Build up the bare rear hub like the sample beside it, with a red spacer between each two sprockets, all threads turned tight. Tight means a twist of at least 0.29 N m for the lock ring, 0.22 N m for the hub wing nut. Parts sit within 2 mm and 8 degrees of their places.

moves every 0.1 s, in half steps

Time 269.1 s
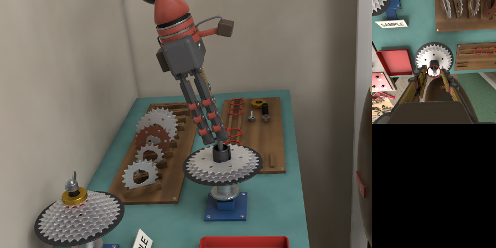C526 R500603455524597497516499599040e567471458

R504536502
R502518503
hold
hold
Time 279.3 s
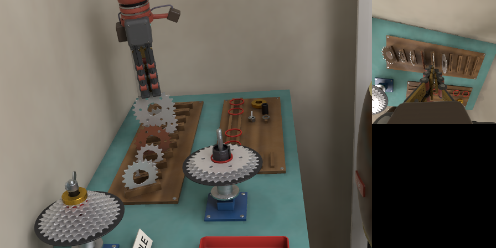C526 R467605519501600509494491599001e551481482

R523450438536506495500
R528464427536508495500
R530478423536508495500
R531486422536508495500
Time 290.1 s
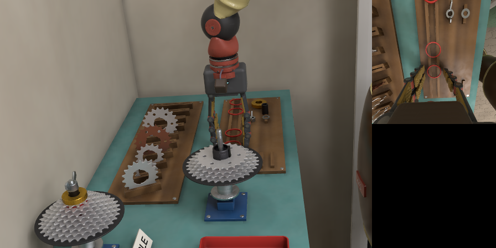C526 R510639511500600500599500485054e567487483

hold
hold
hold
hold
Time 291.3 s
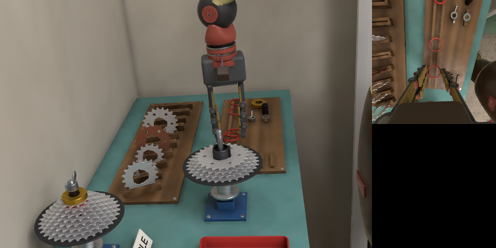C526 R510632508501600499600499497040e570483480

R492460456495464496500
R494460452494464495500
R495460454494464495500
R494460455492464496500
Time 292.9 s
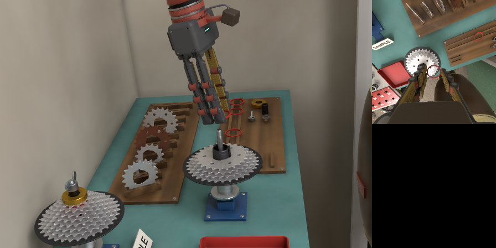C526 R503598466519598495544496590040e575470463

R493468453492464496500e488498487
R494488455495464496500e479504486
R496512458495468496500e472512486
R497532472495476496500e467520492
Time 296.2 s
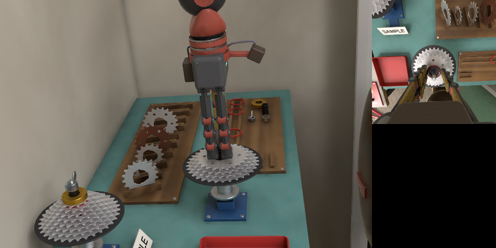C526 R502611455500600500515500599040e579472458

R502512503
hold
hold
hold
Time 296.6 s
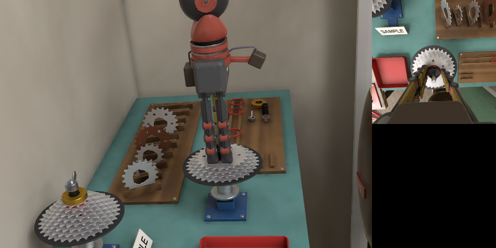C526 R502613456500600500515500599040e578473458

hold
hold
hold
R501498502500500500510
hold
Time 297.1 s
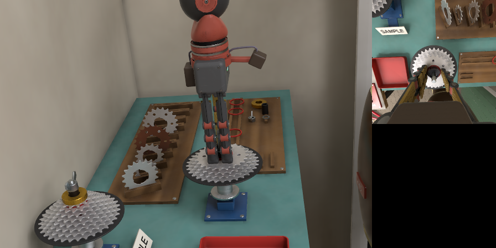C526 R502613456500600500516500599040e578473458

hold
hold
hold
hold
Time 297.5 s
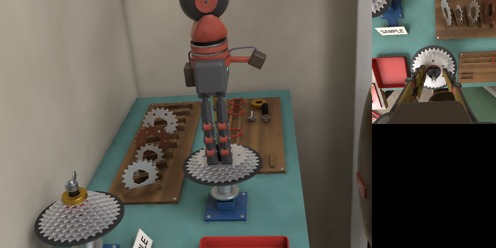C526 R502613456500600500516500599050e578473458

R504488502
R504470502
R501446504500498500500
R498424507500496500500
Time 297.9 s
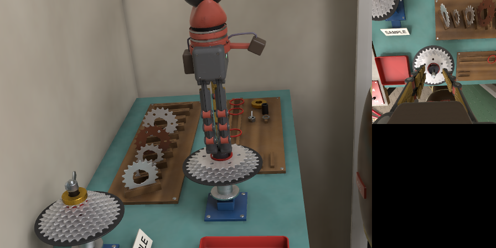C526 R502605456500600501514499599050e581470458

R492418523499494498500
R481426549497494500500
R469452573498494501464
R463488587500494500500
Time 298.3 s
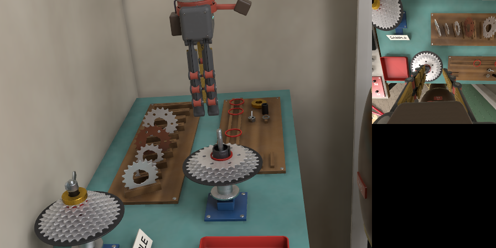C526 R498593465499600499510501599050e585466461

R463514595
R463524595502496499500
R462526593501494502500
R465528594501494502500
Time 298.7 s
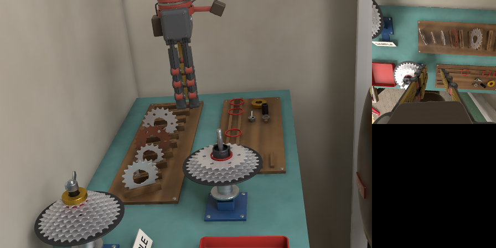C526 R488598487501600498506502600034e574470468

R465528594501494502500
R465528594501494502500
R462526593501494502500
R462526593502494503500
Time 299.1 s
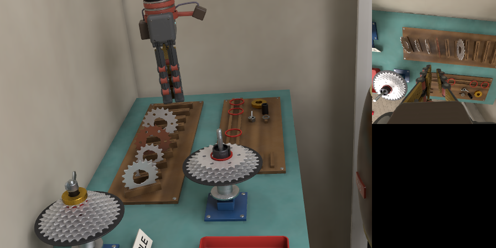C526 R479604508501600498501502600014e562477477

R464528592502494503500
R465528591501494502500
R466526588501494502500
R465524584501494502500
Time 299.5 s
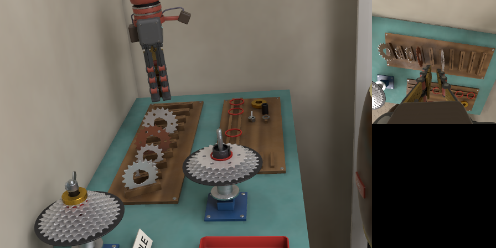C526 R472610525501600497497503600014e552485488

R475526564
R488530534
R497524510
R502510499
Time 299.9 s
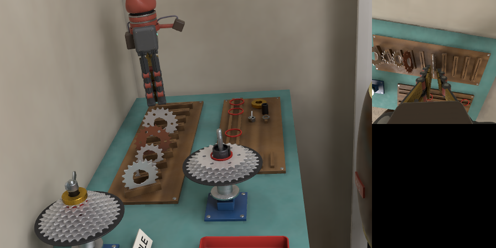C526 R468617534501600497496503600014e547492494

hold
hold
hold
hold
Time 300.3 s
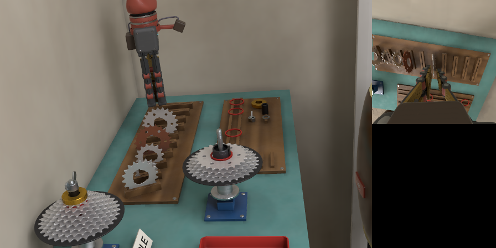C526 R468617534501600498496502600014e547492494

hold
R502496493
hold
hold
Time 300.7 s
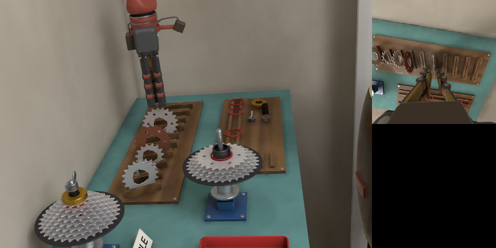C526 R468617534500600498496502600014e547492494

hold
hold
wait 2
R500508497500498500500e485504506
R500520497
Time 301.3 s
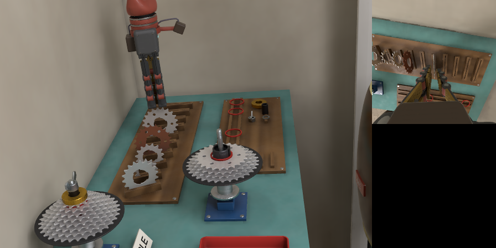C526 R468618534501600498495502600015e546492494

R500526497
R505526496498500501500
R502510499
hold
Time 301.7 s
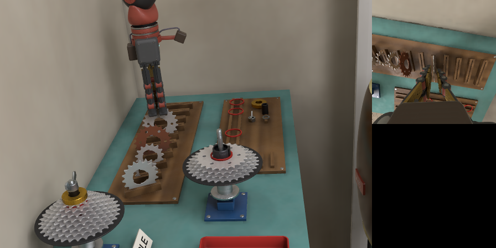C526 R468623534500600497495503600014e545494495

hold
R502496496500500500486
hold
R502496499
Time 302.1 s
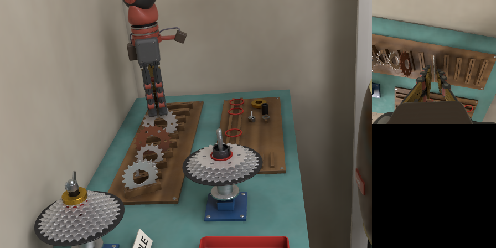C526 R468623534500600497495503600014e545494495

hold
hold
hold
R503492498
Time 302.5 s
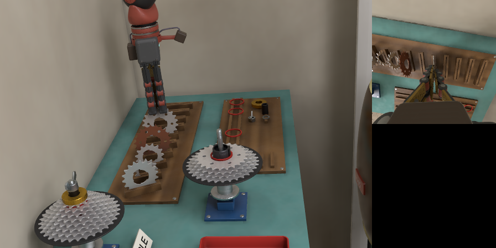C526 R468623534500600497495503600001e545494495

R502478499
R500460497503500500500
R503442490510502500500
R507432480519504498500
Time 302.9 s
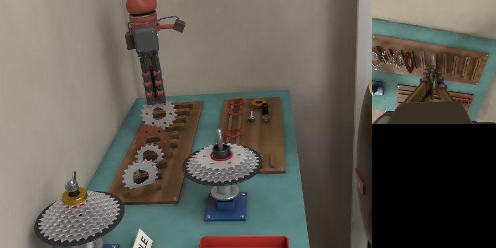C526 R468614533500600502496498600001e547489493

R515436456528504497500
R523450433534506495500
R526466418535506494500
R527476415535506494500
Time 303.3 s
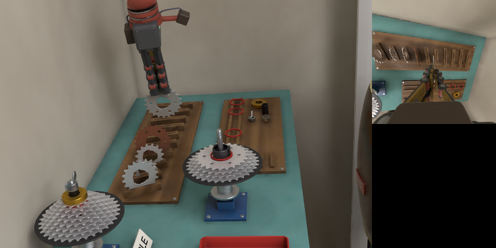C526 R473605518503596526500474597001e554480478

R528482414537508493500
R529484416536508495500
R529484416536506495500
R531486417535506494500
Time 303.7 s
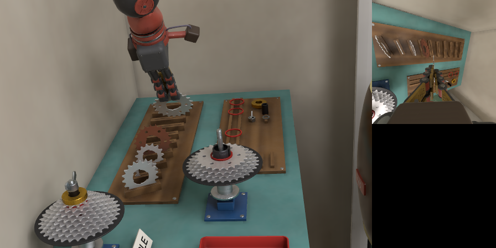C526 R479602499508585552503448585001e557478463

R529486418535508494500
R527488420536508495500
R529490421536508495500
R530490420534508495500
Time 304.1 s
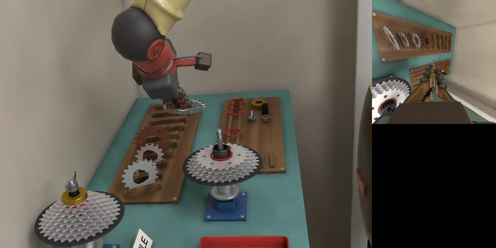C526 R485599481514568572506427568001e554483449

R530490423534508495500
R531490424536508495500
R529492426536508495500
R529494426535508494500
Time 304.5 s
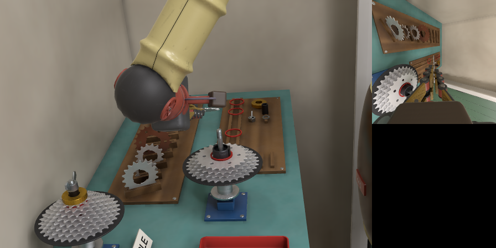C526 R491598464520546587507411545001e548491434

R531494427535508494500
R531496427536508495500
R530508430536508495500
R528524437535508494500
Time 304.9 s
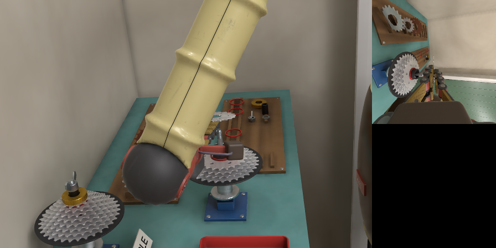C526 R497599448526520595505402519001e542505420

R520544460525506494500
R511556482513504498500
R509552498504502499500
R505542504
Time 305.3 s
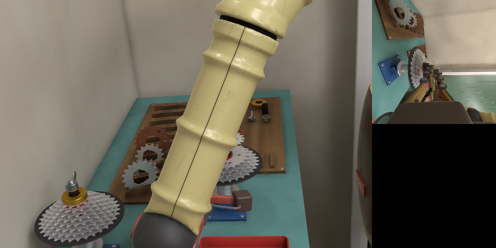C526 R499610443528510595504401509001e537521412

R504522505
Re500524503
hold
hold
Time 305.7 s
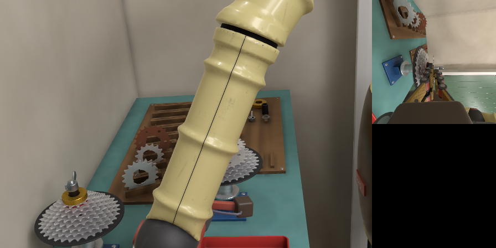C526 R499612443528511595504401510001e537523412

hold
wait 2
R504496505
hold
hold
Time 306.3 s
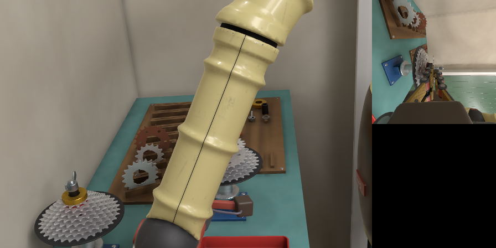C526 R499612444528511595504401510001e537523413

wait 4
R501498502
R500498503496500501500
R501500504493500500500
R502500503
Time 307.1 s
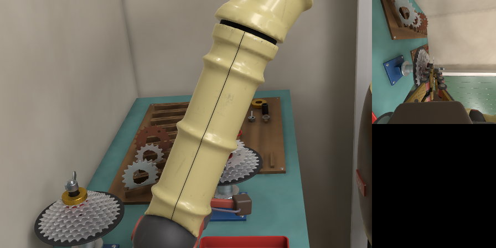C526 R498612444528513595504401513001e537522413

R501502502
R500504500
R501506502
R501504502
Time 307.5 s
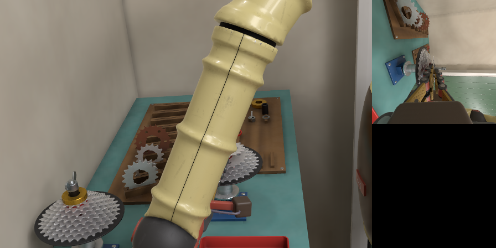C526 R498614444528514595504401513001e536523413

R503502500
hold
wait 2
R501496502500500500509
hold
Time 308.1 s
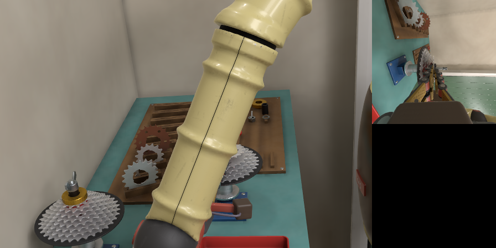C526 R498615444528514595504401513001e536524413

R499496496
R498494484
R493488470500500503500
R491480464496504505500
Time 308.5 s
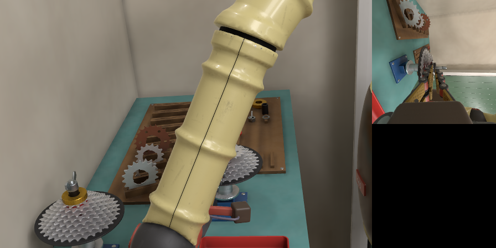C526 R497614440528514595505401513005e536524411

R491454472493510510500e501482502
R496422488487518520500e511448522
R502408516484522525500
R506410545485524526500
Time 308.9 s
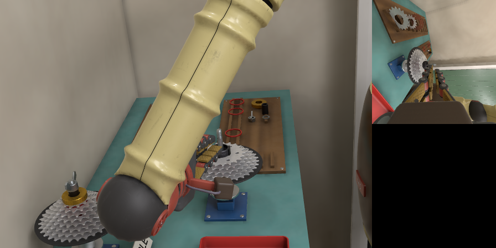C526 R496600437536526590519404521005e540512416

R513440570486524525500
R515478586484524525500
R516508595484524525500
R517520597484524525500
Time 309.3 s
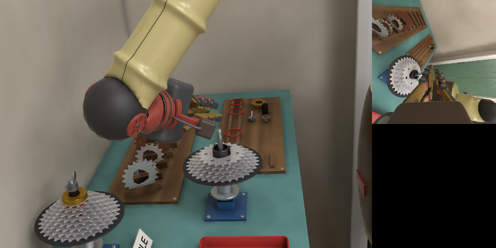C526 R498593452543542580538411526005e544498432

R517526597485522526500
R519526596485522526500
R520526597485522526540
R519526598485522526540
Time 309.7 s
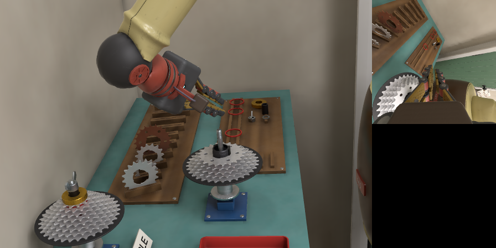C526 R502600476547561564561426527005e549491447

R517528597483522528540
R519528596482522526540
R519526596485522526540
R519528596485522526540
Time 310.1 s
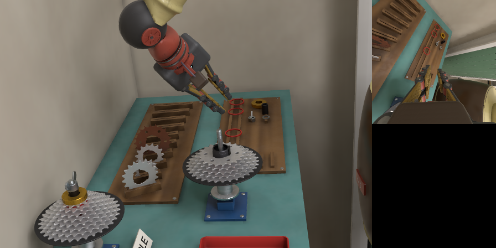C526 R505607497543577547579443522023e556486461

R519528596485522526500
R520528597485522526500
R522528596485522526500
R522528596485520526500
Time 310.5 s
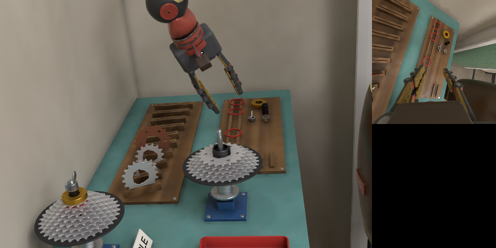C526 R509613516535588532590459515054e562484475

R520528597485520526500
R519528596485522526500
R521528594486522528500
R521530594486522528500
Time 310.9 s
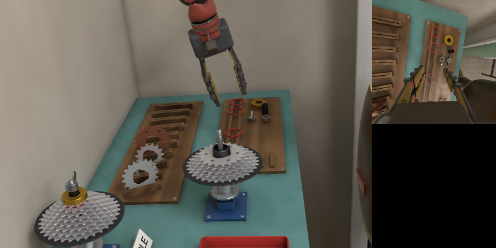C526 R513621540519597513598481501054e567485488

R521532589486522525500
R518538581488520524500
R514540559490516520500
R509538528494510512500
